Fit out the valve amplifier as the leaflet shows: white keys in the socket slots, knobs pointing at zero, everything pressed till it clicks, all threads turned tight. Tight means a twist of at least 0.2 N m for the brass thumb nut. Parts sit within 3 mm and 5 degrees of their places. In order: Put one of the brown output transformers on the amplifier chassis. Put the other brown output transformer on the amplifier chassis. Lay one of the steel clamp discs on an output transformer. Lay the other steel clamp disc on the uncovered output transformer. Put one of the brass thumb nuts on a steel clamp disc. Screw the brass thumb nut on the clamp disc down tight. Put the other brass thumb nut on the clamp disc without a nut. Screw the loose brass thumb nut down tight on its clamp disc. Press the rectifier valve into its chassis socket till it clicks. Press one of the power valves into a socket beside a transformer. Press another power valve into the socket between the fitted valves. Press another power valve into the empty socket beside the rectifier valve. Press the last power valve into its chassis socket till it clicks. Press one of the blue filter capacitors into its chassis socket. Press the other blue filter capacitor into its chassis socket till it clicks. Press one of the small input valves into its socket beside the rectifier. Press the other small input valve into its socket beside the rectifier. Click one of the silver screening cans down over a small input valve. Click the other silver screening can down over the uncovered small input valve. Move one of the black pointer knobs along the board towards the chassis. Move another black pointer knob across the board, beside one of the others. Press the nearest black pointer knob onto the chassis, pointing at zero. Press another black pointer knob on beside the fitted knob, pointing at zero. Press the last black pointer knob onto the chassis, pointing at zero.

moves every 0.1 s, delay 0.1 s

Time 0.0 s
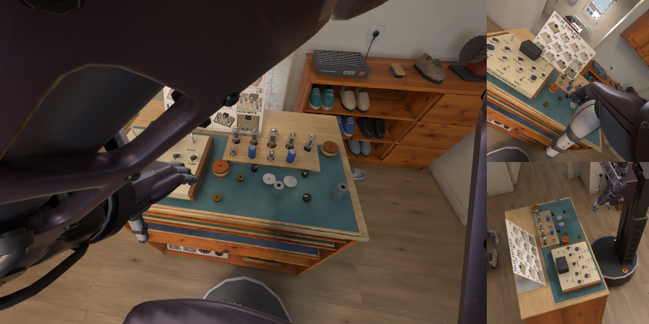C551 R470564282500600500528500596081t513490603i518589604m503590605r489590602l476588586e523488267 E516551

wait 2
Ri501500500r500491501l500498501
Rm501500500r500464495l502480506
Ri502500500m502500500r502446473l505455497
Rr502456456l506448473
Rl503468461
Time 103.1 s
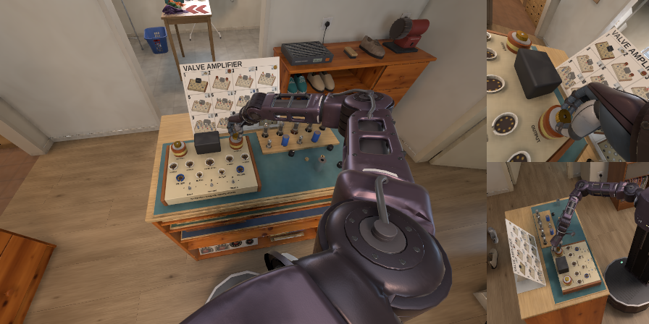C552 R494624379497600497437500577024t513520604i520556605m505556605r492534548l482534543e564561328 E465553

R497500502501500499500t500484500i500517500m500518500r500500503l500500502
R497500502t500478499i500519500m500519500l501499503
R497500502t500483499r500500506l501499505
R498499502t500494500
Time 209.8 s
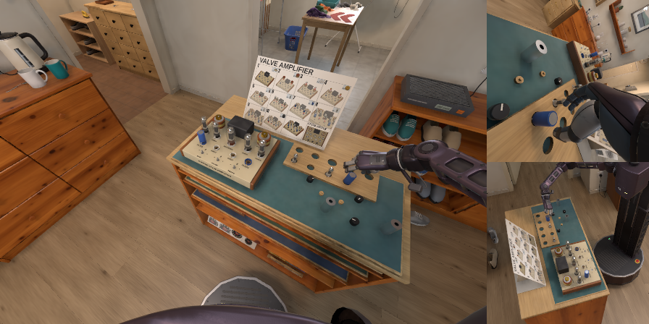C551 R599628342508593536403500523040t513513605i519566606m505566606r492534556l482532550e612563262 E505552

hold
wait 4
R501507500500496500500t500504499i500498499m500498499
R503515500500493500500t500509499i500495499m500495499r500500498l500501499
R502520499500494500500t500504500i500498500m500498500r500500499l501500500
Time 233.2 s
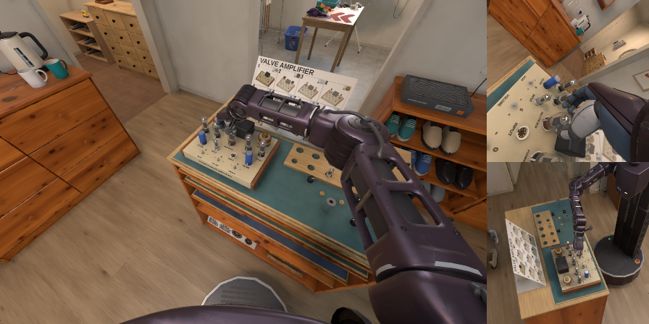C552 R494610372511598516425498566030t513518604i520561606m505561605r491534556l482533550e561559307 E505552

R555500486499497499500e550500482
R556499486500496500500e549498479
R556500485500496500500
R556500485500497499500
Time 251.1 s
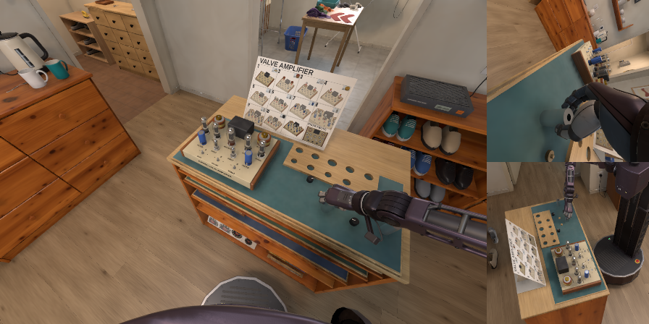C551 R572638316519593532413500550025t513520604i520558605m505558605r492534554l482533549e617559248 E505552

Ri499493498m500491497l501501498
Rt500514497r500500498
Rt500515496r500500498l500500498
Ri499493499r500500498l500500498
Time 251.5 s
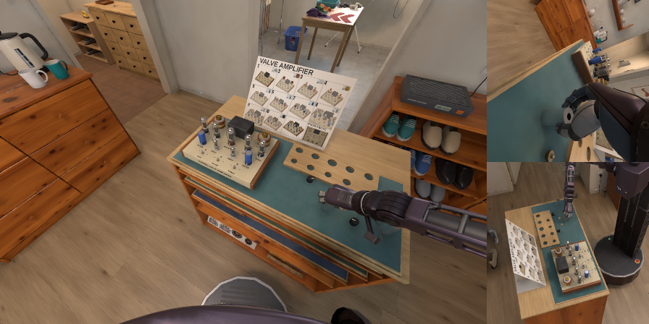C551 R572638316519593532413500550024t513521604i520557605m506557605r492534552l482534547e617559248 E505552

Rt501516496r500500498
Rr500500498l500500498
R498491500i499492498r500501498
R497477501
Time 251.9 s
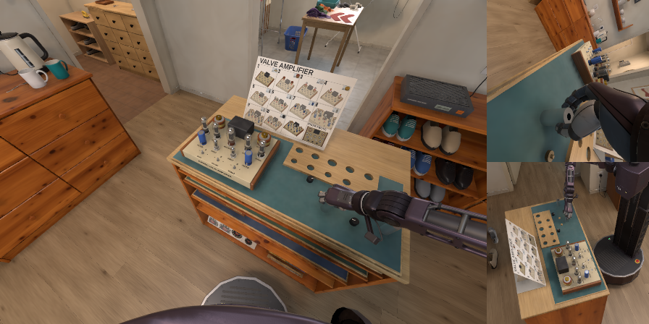C551 R572636316519593532413500550024t513521604i520557605m506557605r492534549l482534544e617558247 E505552

R488468507
R472469516500498500500
R458473524500497500500t500516495m499491497r500501499l500501499
R452479529500496499500e487497546
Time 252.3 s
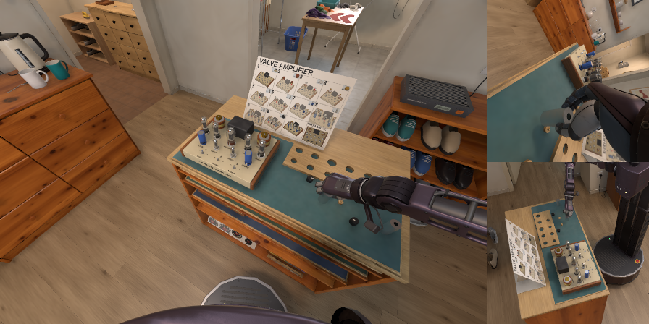C551 R563624322518593533412500548024t513521604i520557605m505557605r492535548l482534544e616556253 E505552

R450483530500496500500
R450484530500496500500
R450484528500496500500
R450484528501496500500
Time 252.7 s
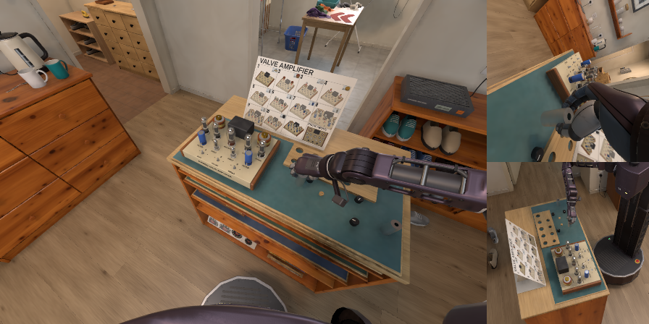C551 R543618334516593533410501543024t512521604i520557605m505557605r492535547l482534543e607556273 E505552

R450484529501497500500
R450484529501497500500e465493542
R450483529500496500500
R451483529500496500500
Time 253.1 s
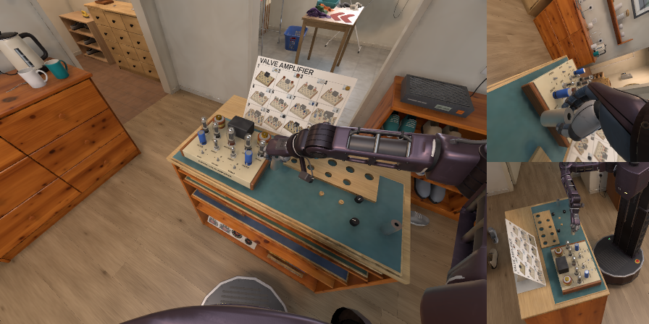C551 R523611346515593534408501538024t512521604i520557605m505557605r492535547l482534543e593553290 E505552

R450483529501496500500
R451484528501496500500
R450484528501496501500
R450484528501496501500
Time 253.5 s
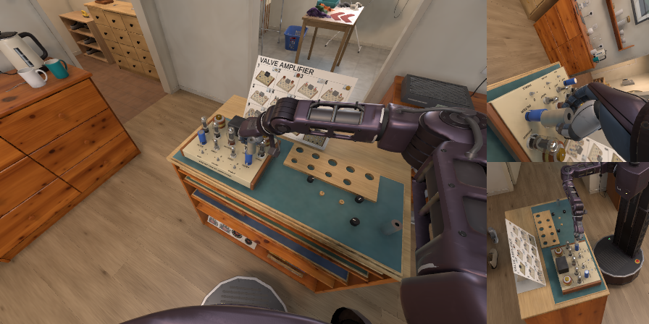C551 R503604359513593535406501533024t512521604i520557605m505557605r492535547l482534543e575550303 E505552

R451484528501497500500e448493519
R451483529501497500500
R452491528501496500500
R454505526501496500500
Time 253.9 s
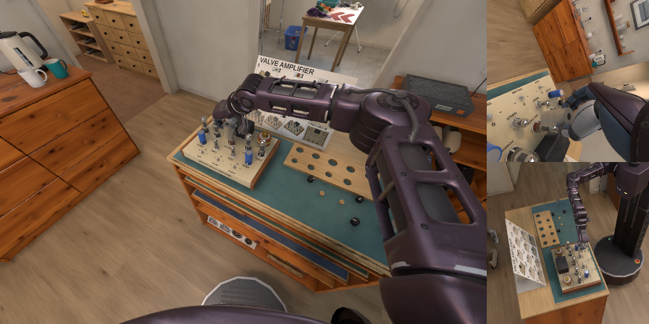C551 R483599371511593535404500528024t512521604i520557605m505557605r492535547l482534543e553549310 E505552

R466519520
R481528511501499500500
R495525504
R501514500
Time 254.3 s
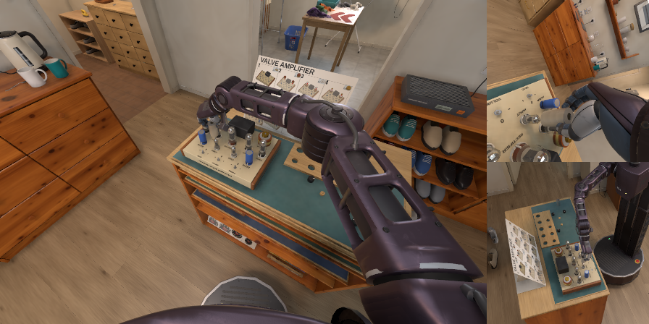C552 R474608376510593536403501526024t512521604i520557605m505557605r492535547l482534543e539557310 E505552

hold
hold
hold
hold
hold
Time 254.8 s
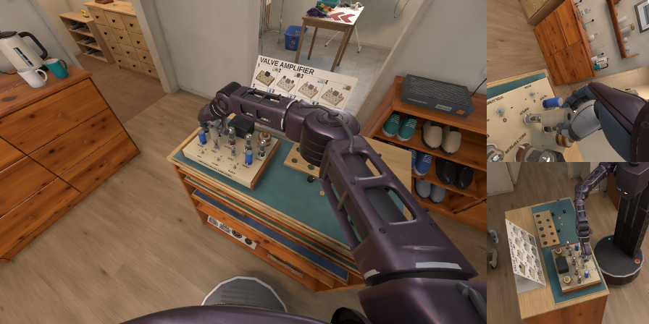C552 R474609376510593536403500526024t512521604i520557605m505557605r492535547l482534543e539558310 E505552

hold
hold
R500499499
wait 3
R500500499498500501500
R500500499497500501500
R500501499496500502500
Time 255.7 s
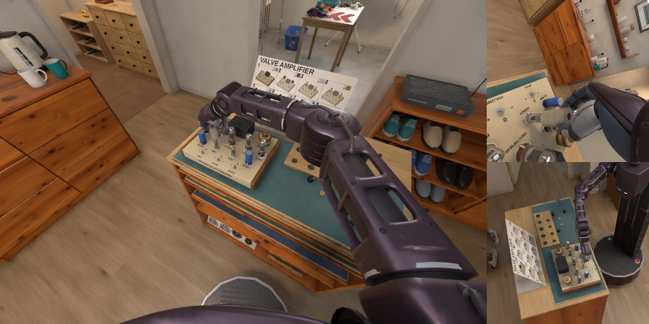C552 R474609376509593535403500526024t512521604i520557605m505557605r492535547l482534543e539558310 E505552

R500501499497499502500
R500504500498499501500
R499508499
R499512499
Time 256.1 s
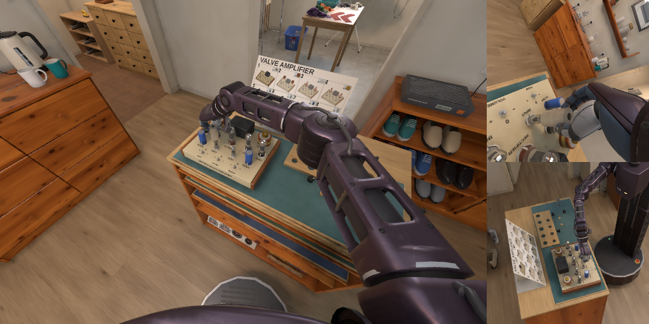C552 R475610376507595531403499525024t512521604i520557605m505557605r492535547l482534543e538560310 E505552

R499515499
R500519499
R500523499e494510497
R500524499
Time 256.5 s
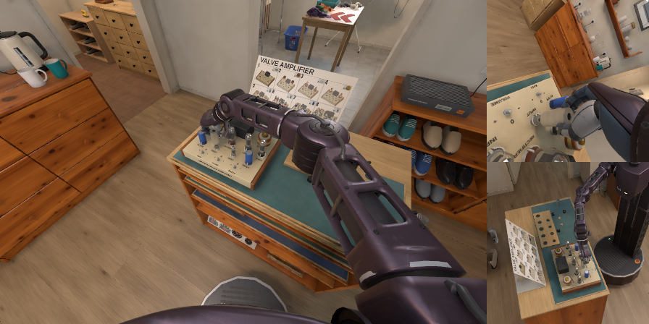C552 R475618376507595531403499525024t512521604i520557605m505557605r492535547l482534543e536565309 E505552

R499521499
R499513499
hold
hold
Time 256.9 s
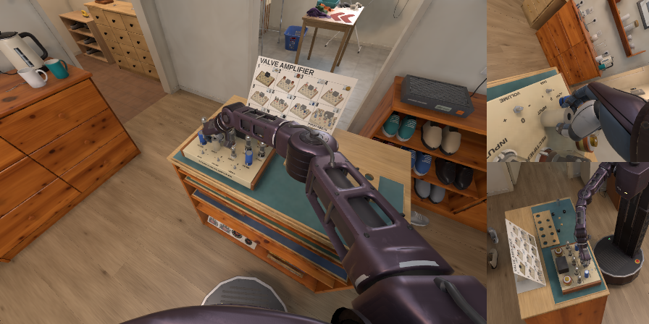C552 R475625376507595531403499525024t512521604i520557605m505557605r492535547l482534543e534568308 E505552

Rt501519494i499490497m500489496r499501500l500501500
R499501499t502528490i499485495m500485494
R500504499t502529489
R500508500t503530488i498485495m500484493
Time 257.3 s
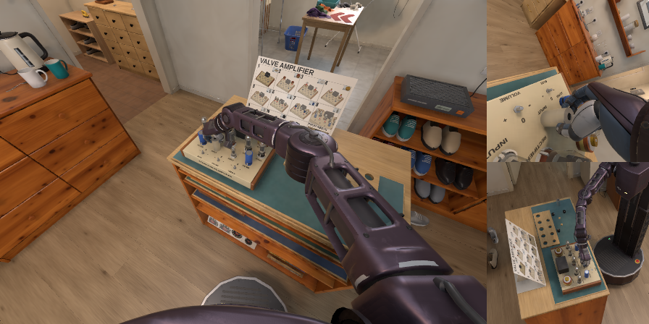C551 R474625377507595531403499525023t512521604i520556605m505557605r491536547l481535543e534569308 E505552

R500511500r500500499
R500514501
R500514501
hold
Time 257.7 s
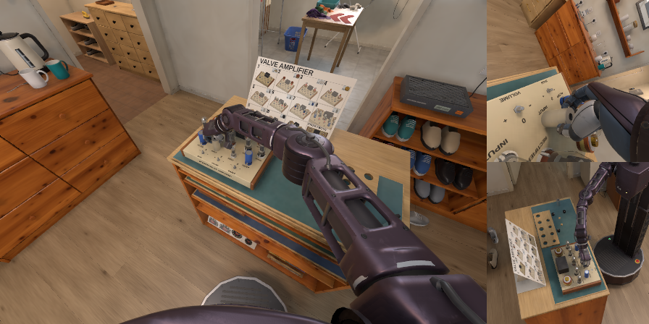C551 R474627378507595532403498525022t510521604i520555604m506556604r491536547l481535543e531570308 E505552

Rt506532487
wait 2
R501502499t506528490i498488497m499487496
R500497498t506525491i498490497m499488496
R500497499t505523493i498490498m499488496
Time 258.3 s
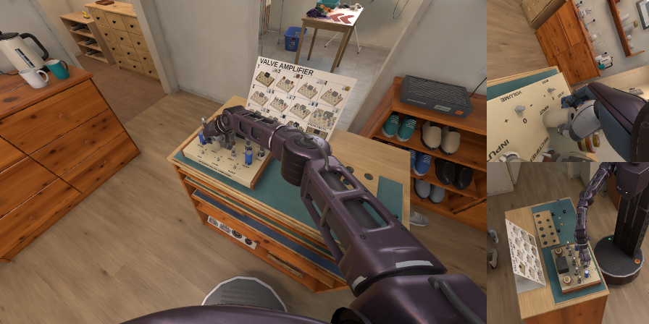C551 R474627377507595532403499525023t510521604i520556605m506556605r491536547l481535543e533569308 E505552

Rt504522494i499490498m499489496
R500498498t502521494i499491498
Rt501520494m500490496
Rt501519494
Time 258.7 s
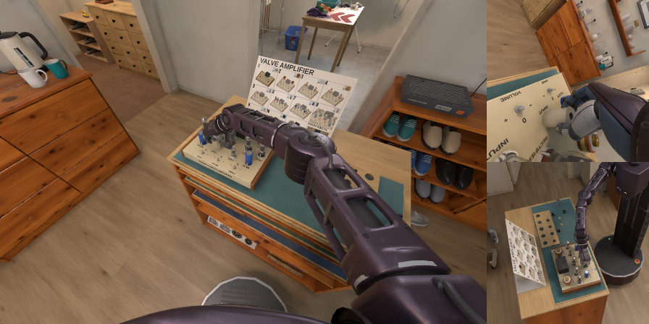C551 R474626376507595531403499525023t512521604i520556605m504556605r491536547l481535543e534569308 E505552

hold
R499493499t501518495
R499480499
R500467499t500518495m500491497
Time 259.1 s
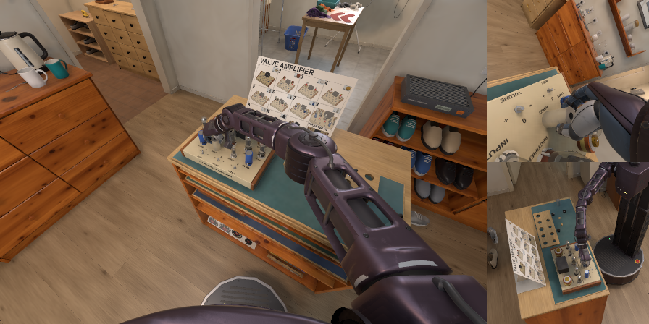C552 R474624376507595531403499525023t511521604i520556605m505556605r491536547l481535543e535567308 E505552

R500459499i499492498
R506463495e518476505
R518473488e533477504
R530486482
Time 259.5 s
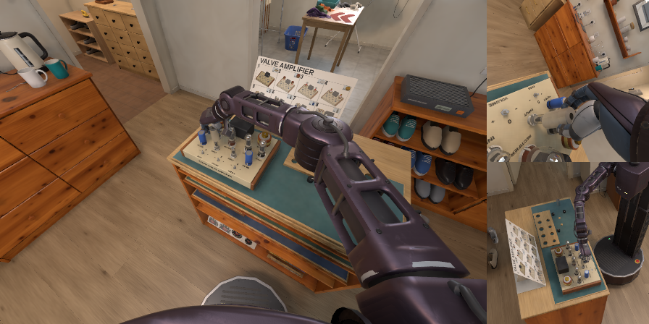C552 R476610375508595532403499525023t509521604i520556605m505557605r491536547l481535543e543558310 E505552

R536494478
R533502480
R524509484
R513510490
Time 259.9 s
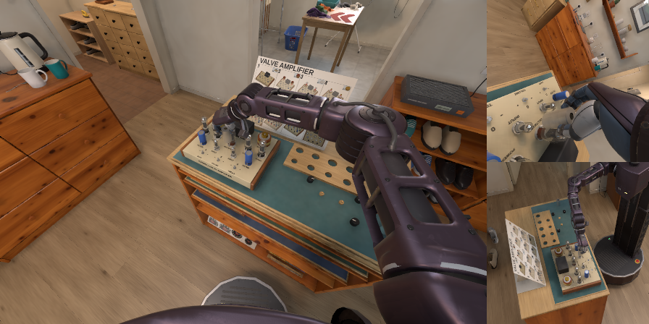C551 R489608368507594532403499525023t509521604i521556605m505557605r491536547l481535543e560556308 E505552

R505506495
R500502498
hold
Rt503517495m500490496
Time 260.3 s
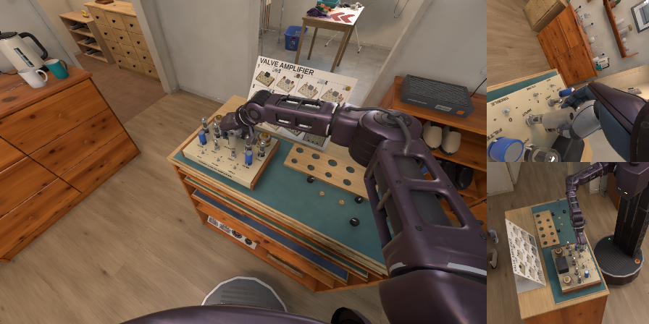C552 R492611366507595531403499525023t509521604i521556605m506557605r491536547l481535543e562556307 E505552

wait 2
R499500500499501501500
R499500500499501502500
R499500500499500503500
R500500500499500503500
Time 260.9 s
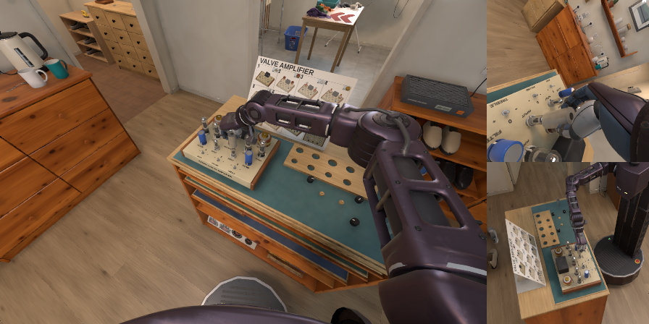C552 R492611367505595530403497526023t509520604i521556605m506557605r491536547l481535543e562557307 E505552

R500500500498500503500
R499501499
R499504499499500502500
R498508499
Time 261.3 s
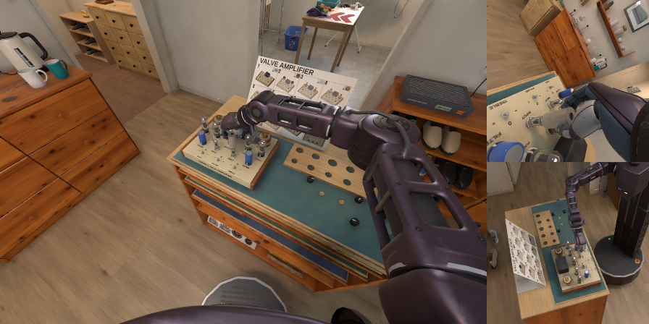C552 R492612367502596528404494526023t509520604i521556605m506557605r491536547l481535543e563559307 E505552

R499512499
R499516499
R499520499
R499523499e495510500
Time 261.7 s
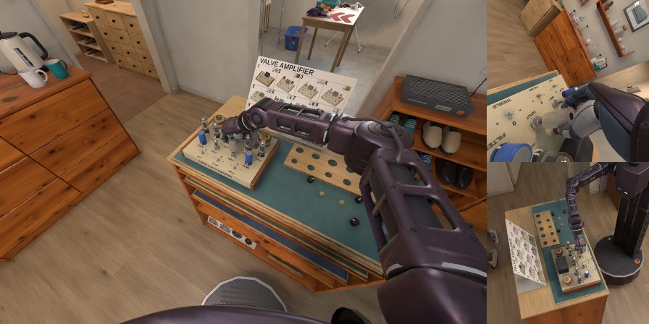C551 R492618367501596528404494526023t509520604i521556605m506557605r491536547l481535543e562563307 E505552

R499524499
R499522499
R499514499t504517495i498492497
hold
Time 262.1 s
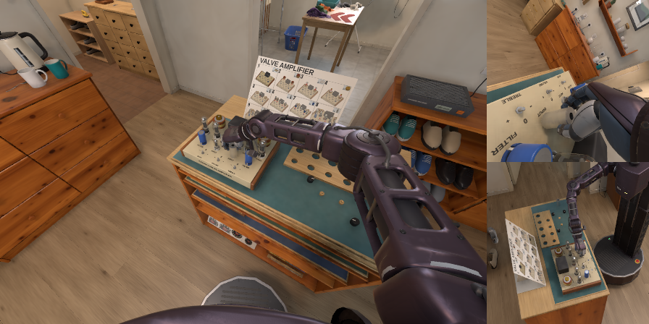C551 R491626367501596528404494526023t509520604i520555605m506556605r491536547l481535543e560567306 E505552

hold
R499501499500500499500
hold
hold
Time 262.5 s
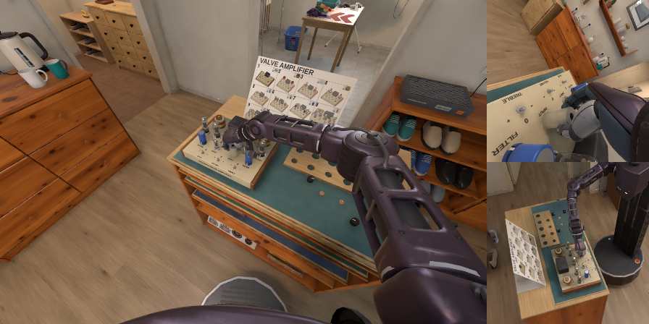C551 R492626367502596528404494526023t510520604i520556605m506556605r491536547l481535543e560567307 E505552

hold
Rt501509498i499496499m500495498
Rt500501500i500499500m500499500
Rt500498500i500502500m500502500
Rt500496500i500504500m500504500
Ri500504500m500504500
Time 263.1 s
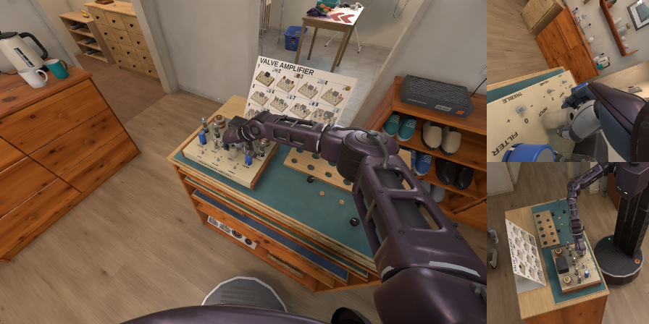C551 R492626367502596528404494526027t509518604i520557605m506558605r491536547l481535543e560567307 E505552

hold
Rt502499500i500502500m500503500r500498502l500500501
Rt502500500i500502500r500498505l501498503
R499495499500500499500t502500500r500499504l501497504
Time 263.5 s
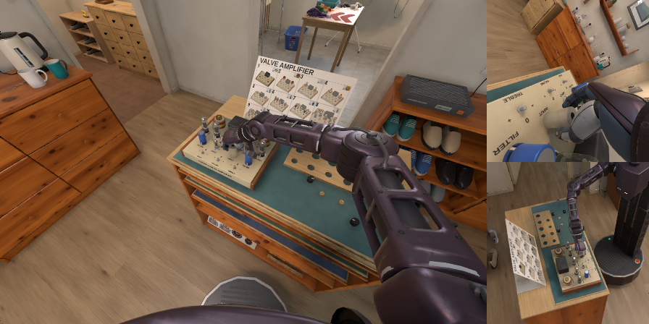C551 R492626367502596528404494526034t511516604i520561605m506562605r491534549l481535544e560567306 E505552

R500486500499500497500r500500503l501498504
R500482500498500496500m499500500r500500502l500500503
R499484499497500497500l500500502
R499488499495500498500t501500500r500500502
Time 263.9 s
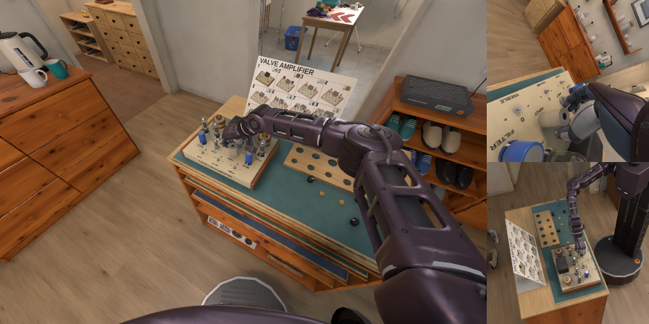C551 R492621367506597525403499526034t512516604i520562605m505563605r491534552l482533548e559563307 E505552

R501492500493500500500l500500501
R501496500492500501500r500500502l500500501
R501497500492500502500r500500502
R500497500493500502500
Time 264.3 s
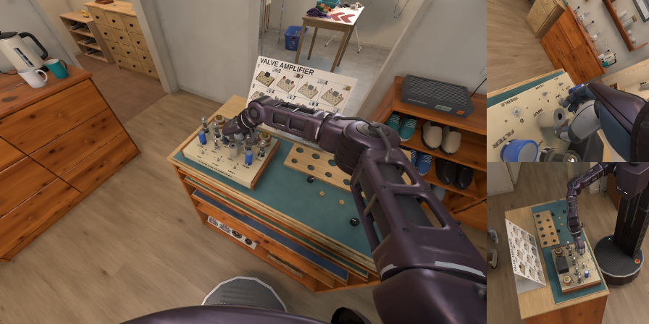C552 R492619367505599515403501526034t513516604i520562605m505563605r491534555l482533550e557563308 E505552

R500496500493500502500
R500497500495500501500
hold
R499499499
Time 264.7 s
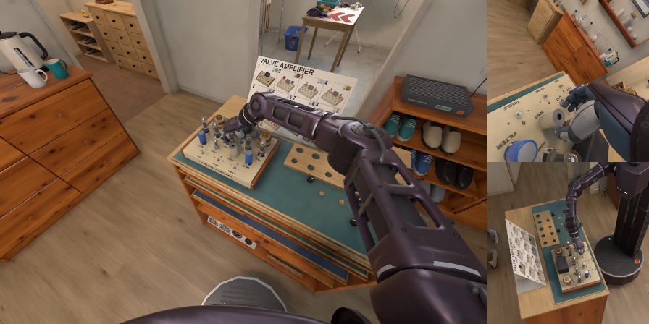C552 R493618367503600508403501526034t513516604i520562605m505563605r491534555l482533550e555564308 E505552

hold
R499499499500500500500t500504500i500497500m500495500
hold
Ri500497500m500495500
Rt500503500i500497500m500495500
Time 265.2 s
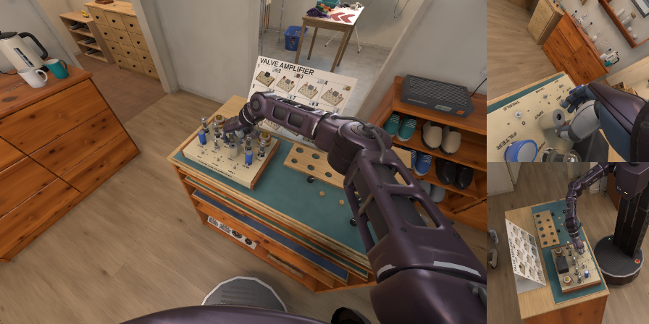C552 R493618367503600508403500526028t513519604i520559605m505559605r491534555l482533550e555564308 E505552

Rt500503500i500497500m500495500
Ri500497500m500495500
Rt500503500i500497500m500495500
Rt500503500i500497500m500495500
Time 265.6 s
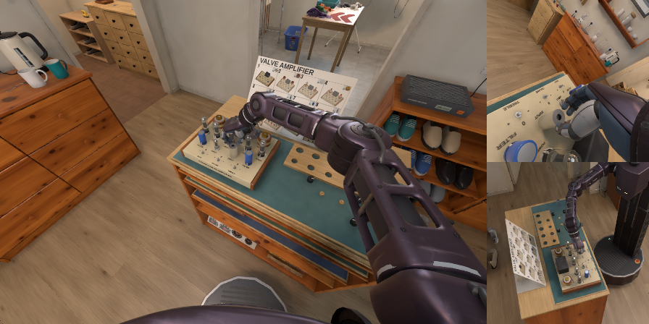C552 R493618367503600508403500526021t513521604i520556605m505553605r491534555l482533550e555564308 E505552

Rt500503500i500497500m500495500
Rt500504500i500497500m500495500
Ri500497500m500495500
Rt500504501i500499501m500495500
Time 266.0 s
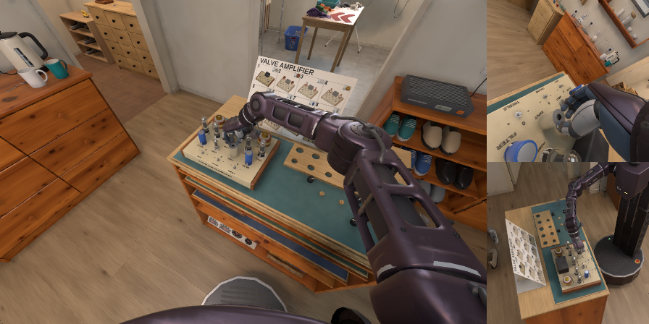C552 R493618367503600508403500526012t513525604i520552605m505547605r491534555l482533550e555564308 E505552

Rt500504501i500502501m500496500
Rt500504500
Rt500506500i500502500
Rt500506500
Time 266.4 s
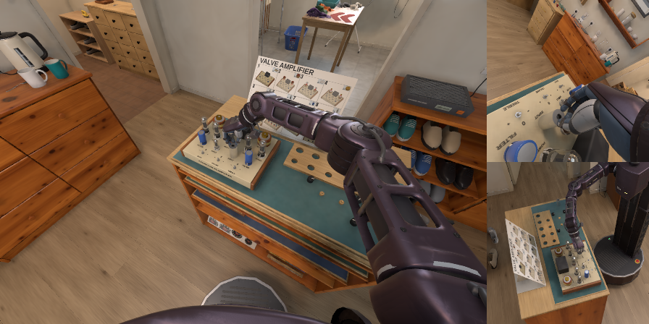C552 R493618367503600508403500526006t513530605i520554606m505542605r491534555l482533550e555564308 E505552

R499503499t500506500
R499508499t500504498i500496499m500498499
R499512499t501510496i499492498m500495497r500500499l501500499
R499514499t501517492i498489497m499491495r500500497l501500498
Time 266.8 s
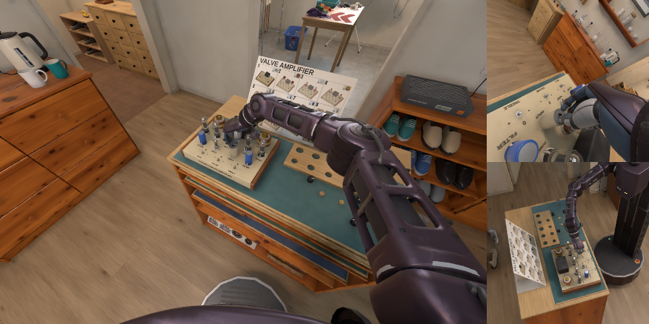C552 R493620367503600508403500526000t513535604i520552605m505542605r491534555l482533550e554565308 E505552

R501513499t502520490i498489497m499490494
R502512500i499493498l501500498
Rt502515493r500500498l501500498
Rr500500498
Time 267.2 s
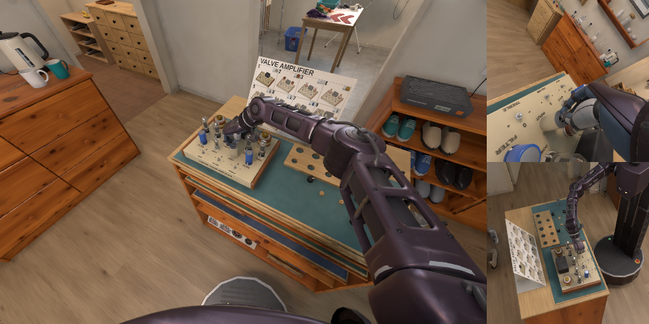C551 R492621368501600509403499526000t514542602i519547604m504537602r491534553l483533547e554566309 E505552

Rm500495497r500500498l500500498
R504510499t501514493i499494498r500500498l500500498
R504505499t501513493r500500498
R503498499t501508496i499496499m501499500r500501498l500500498
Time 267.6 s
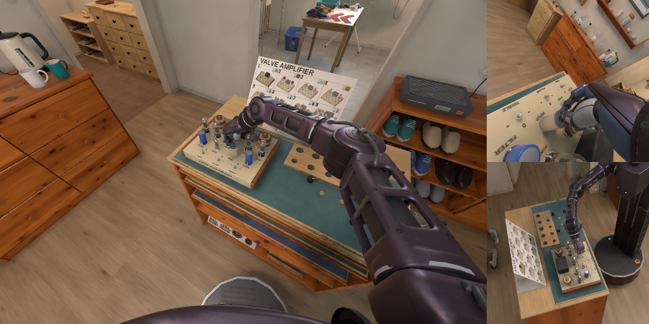C551 R492621368501600509403499526000t513543602i520547604m504535601r492534550l482533545e554566309 E505552

R502492499t500498500i499499500m501504502r500501498
R501487499t499494502i500501501m501506503e503489502
R499489498t498488502i500504501m501511504r500500501l500500501
Rt498479503i501511501m501522505r500498503l500500503
